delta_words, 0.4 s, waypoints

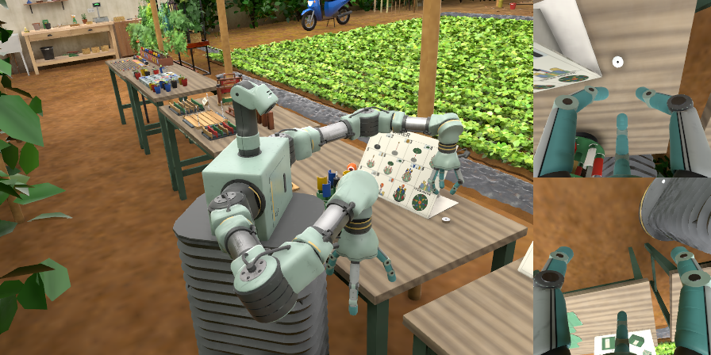R 148 664 824, 1 100 0, 30 0 96, 142, tips 0 -82 147, 71 41 147, -71 41 147. L 575 784 1474, 0 100 0, 77 0 -64, 46, tips 0 31 147, 27 -15 146, -27 -15 147. Base. Camera 942, -4 42 91, 100 9 0

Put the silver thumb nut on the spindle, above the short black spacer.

R tipaway 0 L right 23 down 26 away 21 cw 19 open 1t500500500i501499500m500500500 B500500500
